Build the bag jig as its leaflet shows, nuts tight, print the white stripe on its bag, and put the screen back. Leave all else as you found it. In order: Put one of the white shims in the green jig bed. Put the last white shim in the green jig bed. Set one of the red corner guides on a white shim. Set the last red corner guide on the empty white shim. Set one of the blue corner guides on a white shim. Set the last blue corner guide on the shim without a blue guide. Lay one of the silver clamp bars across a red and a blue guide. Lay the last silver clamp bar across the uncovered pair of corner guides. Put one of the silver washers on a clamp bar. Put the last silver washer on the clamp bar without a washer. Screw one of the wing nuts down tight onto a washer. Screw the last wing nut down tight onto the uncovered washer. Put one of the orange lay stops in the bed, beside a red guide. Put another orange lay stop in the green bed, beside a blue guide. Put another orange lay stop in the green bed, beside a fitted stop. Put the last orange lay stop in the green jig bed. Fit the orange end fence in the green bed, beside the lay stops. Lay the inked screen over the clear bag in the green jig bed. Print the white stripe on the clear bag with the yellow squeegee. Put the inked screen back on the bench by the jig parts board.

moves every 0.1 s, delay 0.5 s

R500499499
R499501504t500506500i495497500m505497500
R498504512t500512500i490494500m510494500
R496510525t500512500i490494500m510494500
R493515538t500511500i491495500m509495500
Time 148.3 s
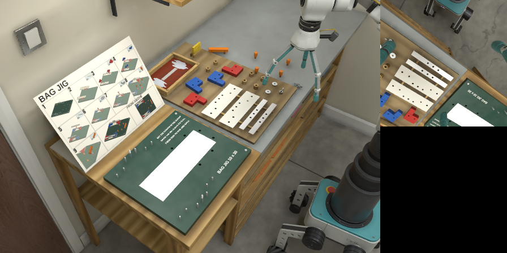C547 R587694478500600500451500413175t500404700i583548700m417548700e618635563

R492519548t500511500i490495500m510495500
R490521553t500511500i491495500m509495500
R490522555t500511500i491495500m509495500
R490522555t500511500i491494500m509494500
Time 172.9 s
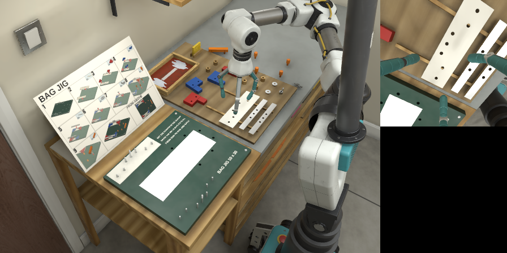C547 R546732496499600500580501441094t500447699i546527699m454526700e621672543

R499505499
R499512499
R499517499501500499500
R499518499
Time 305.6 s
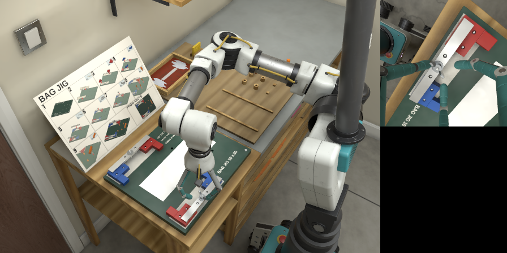C547 R508738401500600500416500554044t500470700i524514700m476514700e530670487

R503500497501493500500t500506500i495497500m505497500
R503500497500494500500t500506500i495497500m500500499
R502500496500494500500t500506500i495497500
R503500497500498500500t500501500i495497500
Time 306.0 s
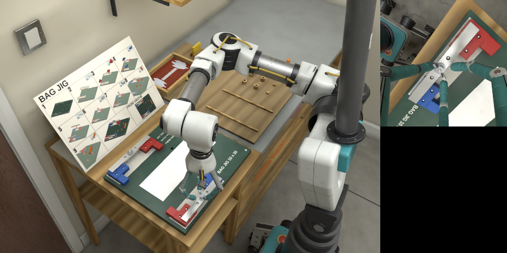C547 R509739400500600499412500547029t500476700i517510700m483510700e530670487

R502500497500516500500t500504498i495496497m508496498
R502500498500536500500t500510496i487491494m517491495
R501500499500551500500t500512495i485489492
R500499498500556500500t500512496i484490493m514493495
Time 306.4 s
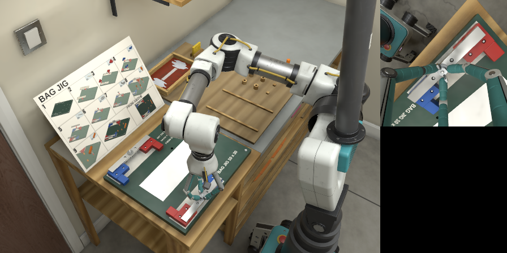C547 R510739400500600500408500538017t500485700i510506700m485508700e530671486

R500499498500557500500t500512496i483488492m515492494
R500499498500557500500t500514495i481487491m517491493
R500499498500558500500i480486490m518490492
R500499498500558500500
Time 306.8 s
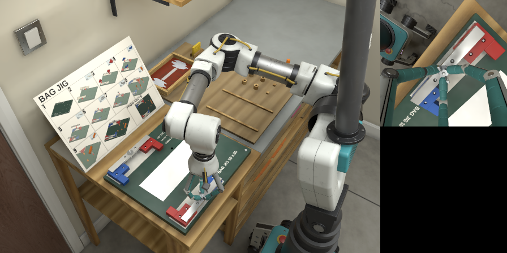C547 R510739400500600500419500558011t500488699i509507700m490505698e530670486

R500499498500558500500e503489501
R500499498500557500500
R499499498500558500500i478488490m515490493
R499499499500558500500
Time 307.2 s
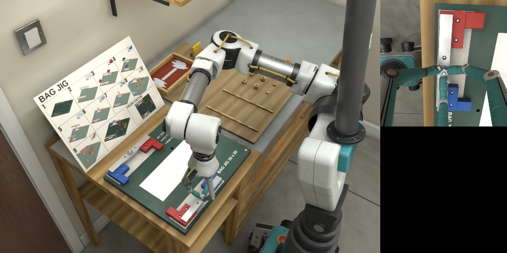C547 R511739400500600500472500596009t500489698i509507699m491505698e530667486

R498499499500558500500
R499499500500558500500i475490490m512488494
R498499501500558500500i473493490
R498500502500559500500i473490490m513492494
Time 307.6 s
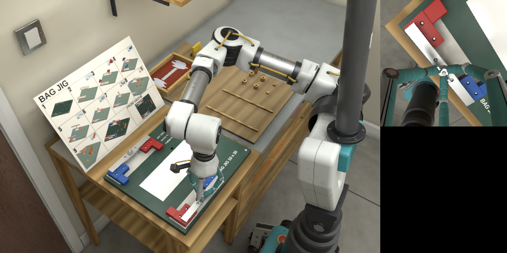C547 R511739399500600500539500592009t500489698i511505700m493506698e531664485

R499500503500559500500e505485501
R500500503501559500500
R501499504500559500500
R502499504500558500500
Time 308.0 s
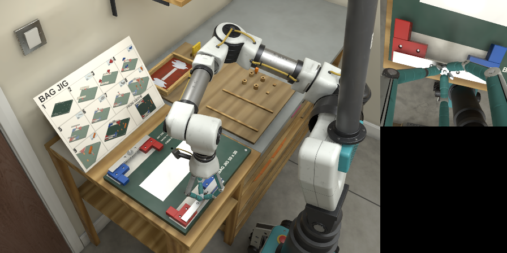C547 R511739398500600500588500547009t500489698i516502700m494503697e532660485

R504499505500559499500
R506499507500556499500
R508498506499540499500
R510498506499522499500
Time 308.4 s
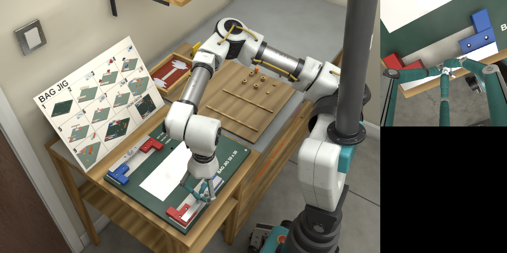C547 R510740398499600500598501481009t500491698i517493699m497505696e533655483

hold
hold
hold
R512498506500477499500i481504494m504493497
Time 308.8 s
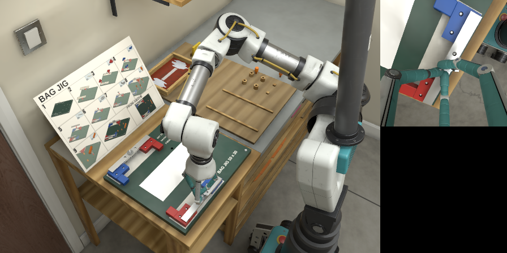C547 R508740398499600501566501424003t500495697i511488696m501502694e534650482

R512497506500457499500t500502499i486507497m498497500
R512497506500458499500t500492501i499514501m488503503
R510497505500476499500t500486502i508519503m482507505
Rt500485502i509520503m484510504
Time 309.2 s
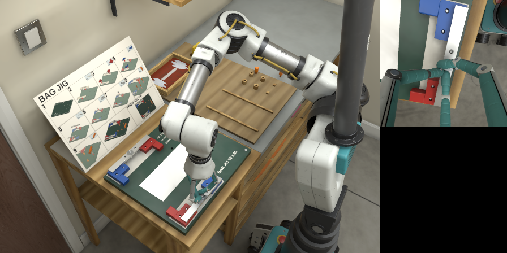C547 R507740398499600500557501418004t500495697i511487696m502503694e534650483

R505496505t500485503i510523505m490506503
R505488506t500484503i511527506m497502501
R506481509t500485503i507524504
R513477524501500500500t500487502i498505500
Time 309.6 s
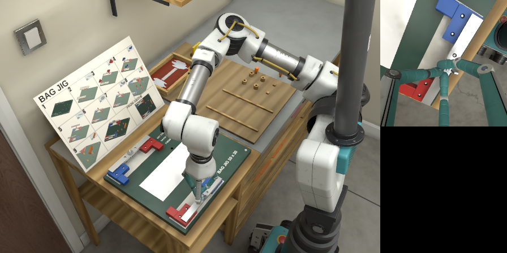C547 R509740398499600499584500446008t500491697i512489696m494503696e534653484

R526479542501499500500t500491501i495497499
R537486554500498501500t500502500i495494499
R543493560500497500500t500507499
R546498563500497500500t500507499i499498500
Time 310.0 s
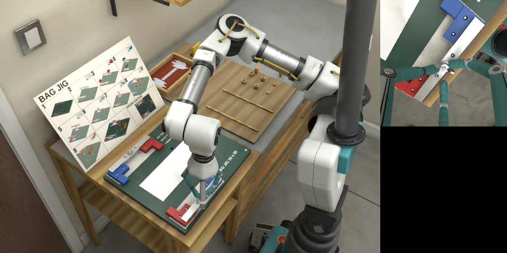C547 R510738397500600499586499449032t500481699i523513701m481511700e534652484

R547499564501496499500t500505499e554505563
R547499565501496499500e561508561
R547499564501496499500t500501500e568509557
R547499564501497499500
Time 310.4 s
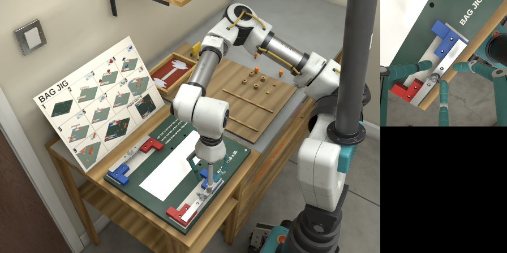C547 R519732411499600499587500450035t500473701i519512700m481511700e544650500

R547499564501497499500
R547499563501496499500
R547500563501496499500
R547500563501496499500e608530529
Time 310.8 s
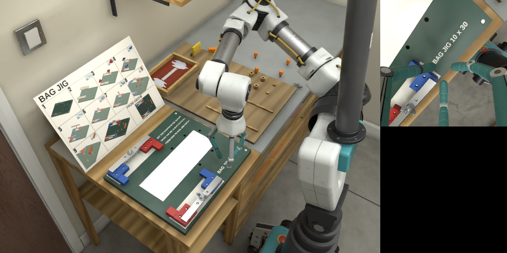C547 R535731434499600499589500454030t500479699i518511700m481511700e564652521

R548499563501497499500e613532517
R549499562501497500500e618534504
R549499562501496500500e616538491
R548499562501496499500
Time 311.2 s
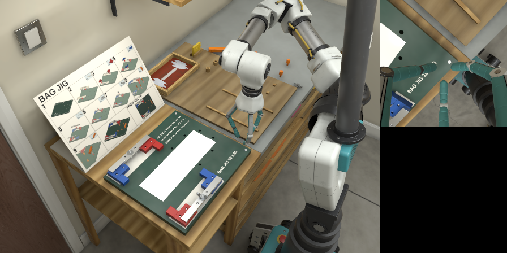C547 R551732457499600499591500458030t500479700i518511700m481511700e595660538

R549499562501496499500
R549499562501497499500
R550499562501497500500
R550499562501496499500e570531455
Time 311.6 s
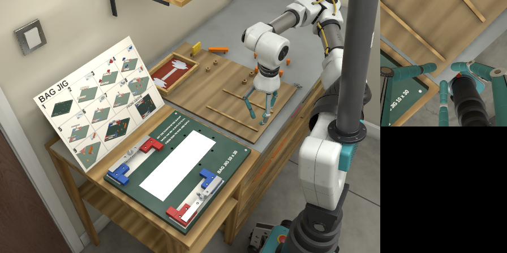C547 R567732479499600499592501462030t500479700i518511700m481511700e635671541

R550499561501496499500e558525455
R549499561501496499500e551512456
R549500561501496500500e545494456
R547504557e539481459
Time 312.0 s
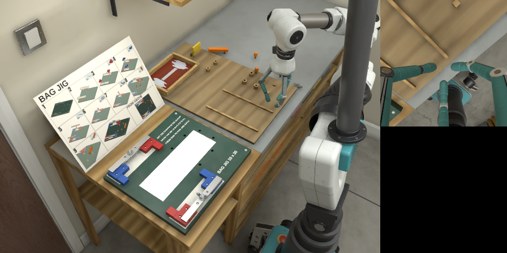C547 R584732501499600499594500466030t500479700i518511700m481511700e668684530

R541510551502497499500e530474466
R527518533
R514523517
R504518504
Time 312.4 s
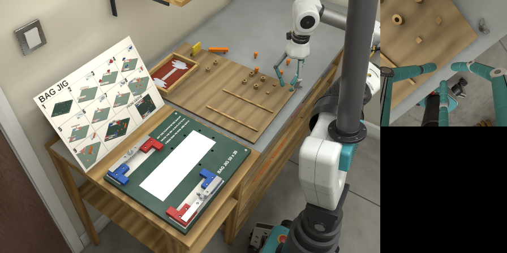C547 R601732523499600498595500470030t500479700i518511700m481511700e687689514

hold
hold
hold
hold
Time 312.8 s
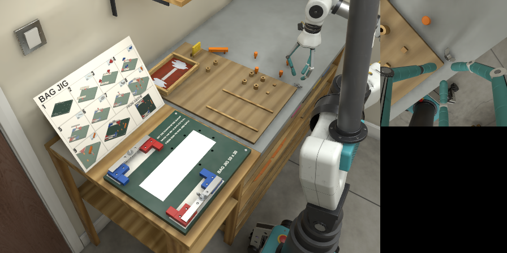C547 R614736539500600499596500473030t500479700i518511700m481511700e695682505

hold
R499498498
hold
hold
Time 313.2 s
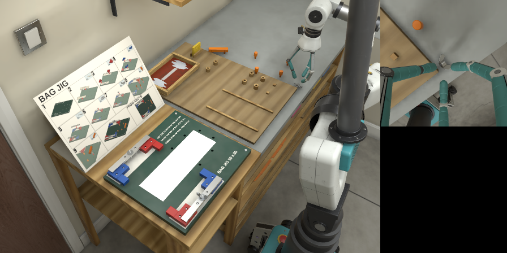C547 R615740540500600500596500473030t500479700i518511700m481511700e695682504

R499498499
hold
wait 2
R500504498500499500500t500501500i499499500m501499500
R500510499t500505499i493496498m507496498
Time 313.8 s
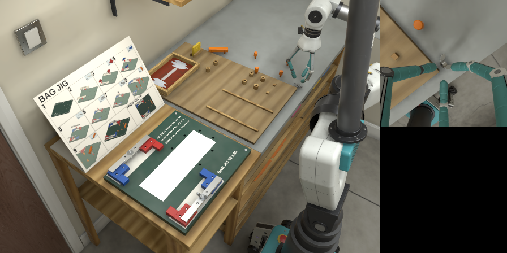C547 R615740540500600500596500473030t500479700i518511700m481511700e695682505

R500516499500498500500t500502500i498498500m502499500
R500517499t500503499i496498499m504498499
R500517499t500508498i490494497m510494497
R500516499t500502500i498499500m502499500
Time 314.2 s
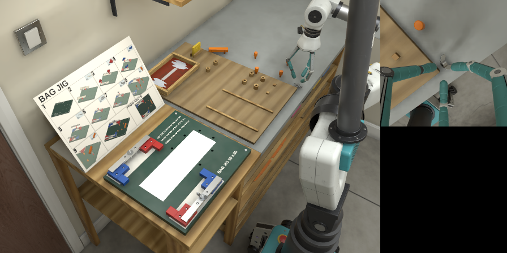C547 R614740540500600500596500473029t500479700i518511700m482511700e695682505

R500514499t500506499i492496498m508496498
R500511499t500496501i506503502m494503502
Ri506503502
Rt500495502i507504503m495504502
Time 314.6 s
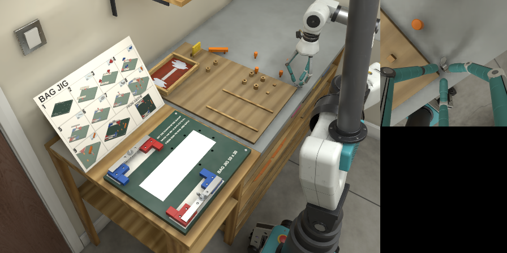C547 R614746540500600499597499475019t500483699i514508699m486508699e695682504

Ri503502501
Ri501500501
hold
Rt500503500i498498500m503498500
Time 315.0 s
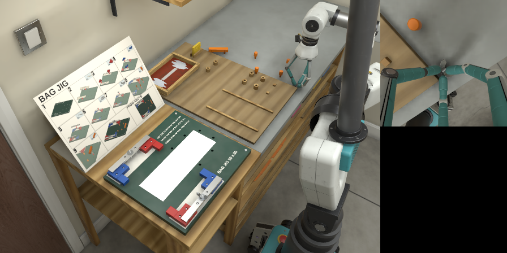C547 R614750540500600500597500475017t500485699i513507699m487507699e695681504

Rt500506500i495497500m505497500
Rt500506500
Rt500506500i495497500m505497500
Rt500501499i499499499m505497499
Rt500505498i494497498m505497498
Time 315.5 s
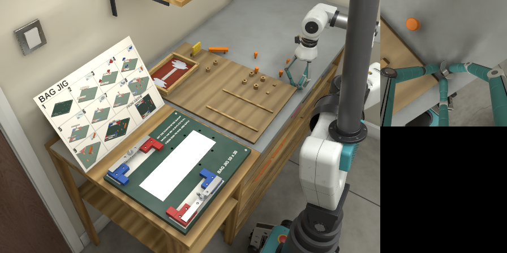C547 R614751540500600500597500475021t500483700i515509700m485509700e696681504

Rt500507497i490494496m509495496
Rm508496497
R500498498i490494496m506498498
R500490498m505500498e499504501
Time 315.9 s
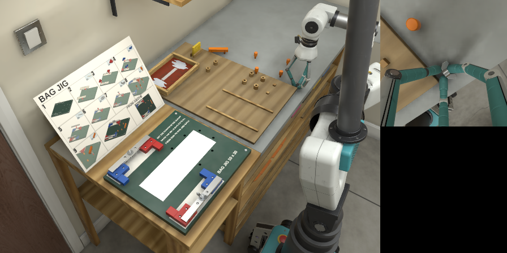C547 R614751540500600500597500475010t500490700i511506700m491505700e696681504

R500480499
R500471499i491493496m505501498
R500466499
R498463499
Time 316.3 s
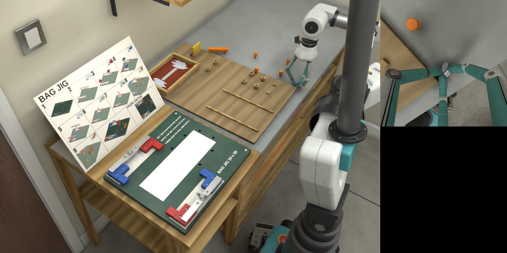C547 R614751540500600500597500475005t500492699i511506700m494502698e696681504

R493463501
R475469508e478492527
R455478516
R437488524i490493496m505501499
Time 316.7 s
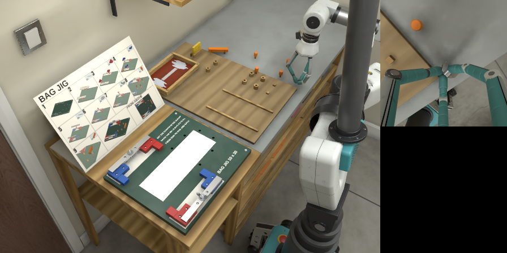C547 R614743540500600500597500475006t500492699i511506700m494503698e695682504

R428495527
R425498527
R425498527501501501500
R425498527
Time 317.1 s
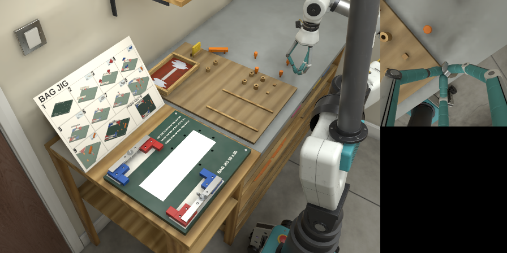C547 R607732543500600500597500475005t500492699i511506700m494503698e688680512

R426499527e429505532
R430503525e432504525
R437509523502500501500m505501499
R457521516
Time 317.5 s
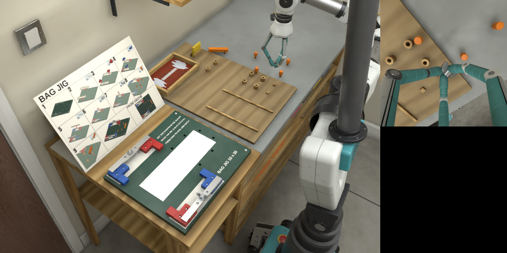C547 R586731551501600499597499475006t500492699i511506700m494504698e671680527

R477531508
R493533502
R499529499
R501521499
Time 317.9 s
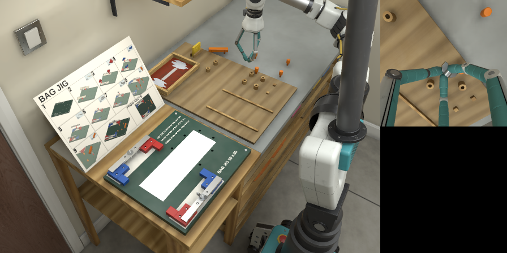C547 R557733562500600499597500474006t500492699i511506700m494504698e641683541

R501514499
hold
R500502498
R500499498
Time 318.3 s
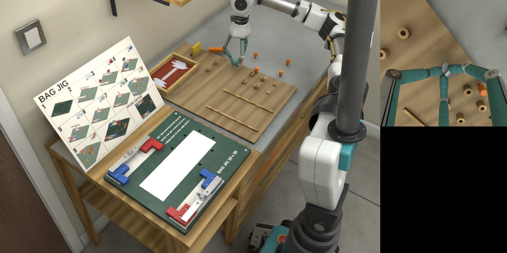C547 R551744564500600500597500474006t500492698i511506700m494504698e637686542

hold
hold
hold
hold
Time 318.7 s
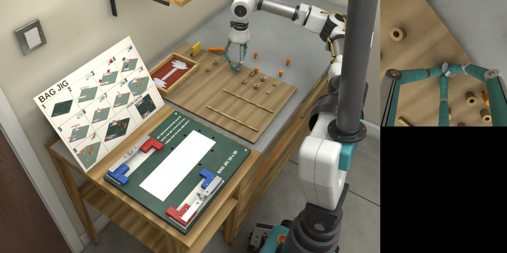C547 R551748564499600500597501474006t500492698i511506700m494504698e638687542

hold
R501498499i489493495
hold
hold
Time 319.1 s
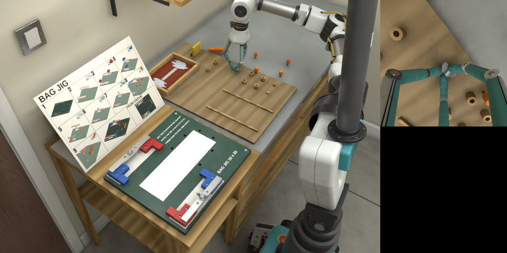C547 R551748564499600500597501474006t500492698i511506700m494504698e638687542

hold
R500498498t500503499i492495496m503501499
R501497498t500501500i497498499m501500500
Rt500499500i501500500m499500500
Rt500498500i501500500m499501500
Rt500498500i501501500m498502500
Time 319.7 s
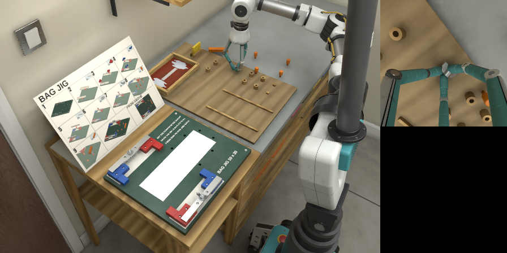C547 R551748564499600500597501474006t500492698i511506699m494504698e638687542

R500498499t500497500i502501500m498502500
Rt500494500i504503500m494503500
Rt500489501i508504500m490505501
Ri505503500
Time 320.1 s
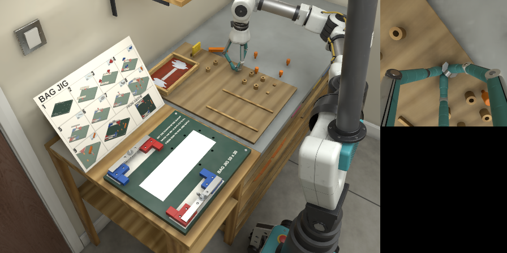C547 R552747564499600500597501474008t500491699i513507700m493504698e638687542

hold
Rt500498500m498501500
R500497498t500500499i499500500
R500490498t500500499
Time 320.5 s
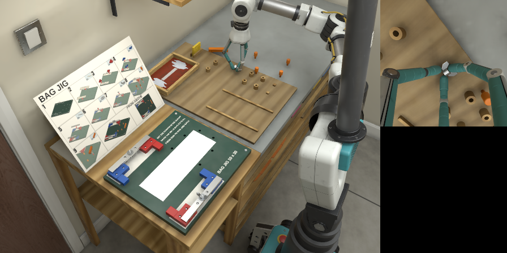C547 R552747564499600500597501474015t500488699i515508700m490506698e638687542

R500482498501499500500t500501500
R500475498502493498500t500500501
R499474497503486497500
R498481496505475494500
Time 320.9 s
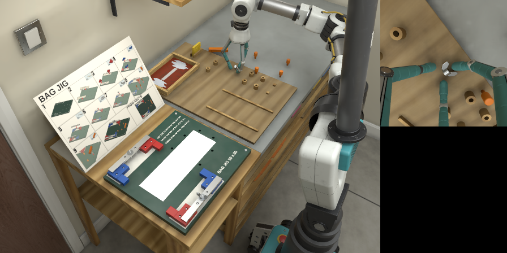C547 R552747564499600500597501474031t500478699i520511700m481511699e638686542

R497489495506468492500
R498496494506462490500
R498498494506461489500e487496502
R498499494505461488500
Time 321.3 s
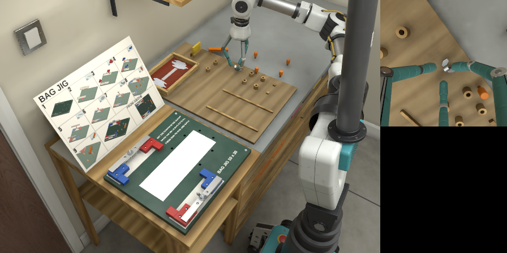C547 R552740564501600502598500480031t500479700i519511700m481511699e636685542

R497499494505462487500
R497499495503462486500
R497500495502464486500
R499499495501470488500
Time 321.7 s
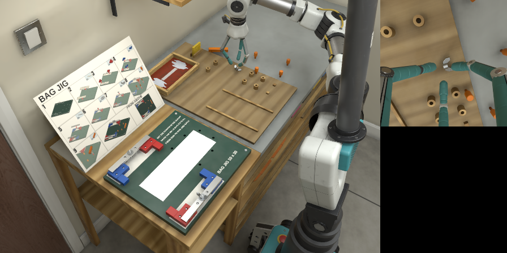C547 R551738563508599511597490521031t500479700i519511700m481511699e632684543

R499499496501478491500
R500498497501487494500
hold
hold
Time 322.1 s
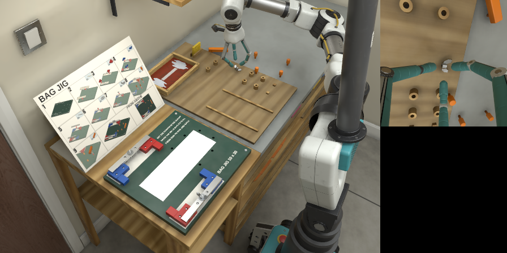C547 R551738563517596521575474560031t500479700i519511700m481511699e626683543

hold
R503501502
R506504506
R510506511
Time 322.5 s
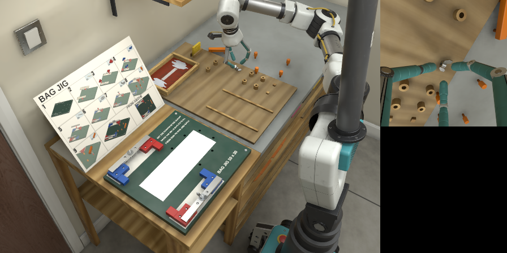C547 R551738562520594526559467574031t500479700i519511700m481511699e624683544

R511506512
R511506512
R510506510500500501500
R507506507
R504505502
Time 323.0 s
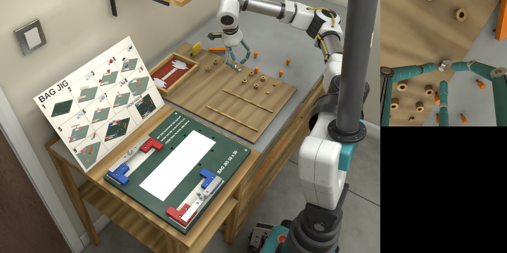C547 R551739563521594526559467574031t500479700i519511700m481511699e625683544

R500503498
R497501495
R495501493t500499500
R494501492t500497500
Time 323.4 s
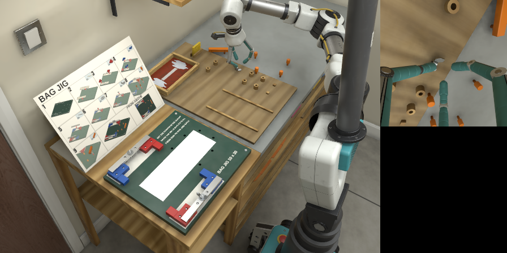C547 R555741568520595526559467574031t500479700i519511700m481511699e629684543

R494502492
R495503492t500496501
R496503493t500496501
R496501493t500498501
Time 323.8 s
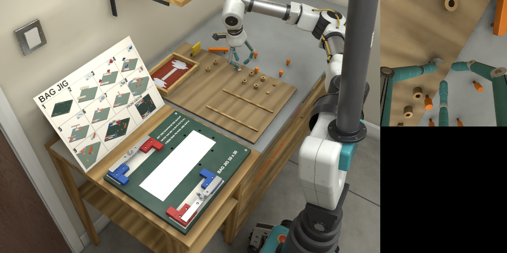C547 R555743568520595525559468574029t500481699i519511700m481511699e629684543

R497494494
R498488495t500501500
R499484497498500502500t500502500
R500484498494500505500
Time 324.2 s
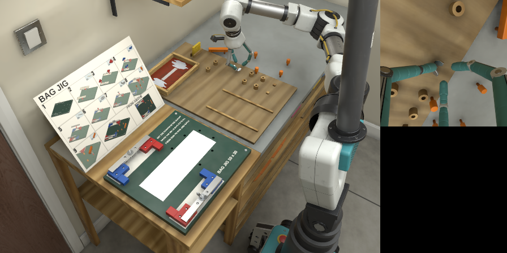C547 R553744566520595525559468574031t500478699i519511700m481511699e628685543

R501489500487500510500
R501493500482500514500
R502496500482500514500
R501497500485500512500
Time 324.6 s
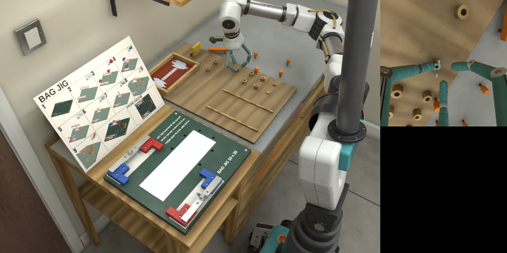C547 R552743564520595525559468574032t500477700i519511700m481511699e627684543

R500498499491500508500
hold
hold
hold
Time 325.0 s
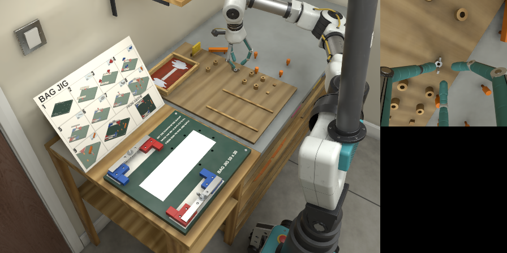C547 R552740563508599510562487577031t500478700i519511700m481511699e633684543

hold
hold
R501499499500497500500t500502499i498499499m501499500
R501500499500493500500t500509497i489494497m510494497
